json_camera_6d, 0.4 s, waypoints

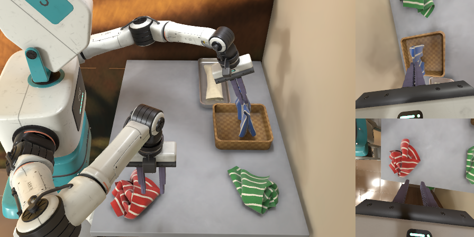R -69 192 958, 0 73 68, 100 0 0, 39. L 231 -66 1217, 37 68 64, -93 27 26, 3. Base. Camera 938, 0 -73 -68
{"right": {"position": [-0.069, 0.192, 0.958], "rotation": [0.002, -0.682, 0.731, 1.000, 0.004, 0.001], "gripper": 0.039}, "left": {"position": [0.231, -0.066, 1.217], "rotation": [-0.002, 0.686, -0.728, -0.927, 0.272, 0.258], "gripper": 0.003}, "base": [0.000, 0.000, 0.000]}

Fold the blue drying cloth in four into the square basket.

{"right": {"position": [-0.069, 0.192, 0.958], "rotation": [0.002, -0.682, 0.731, 1.000, 0.003, 0.000], "gripper": 0.039}, "left": {"position": [0.175, -0.092, 1.193], "rotation": [-0.002, 0.685, -0.729, -0.952, 0.222, 0.212], "gripper": 0.003}, "base": [0.000, 0.000, 0.000]}
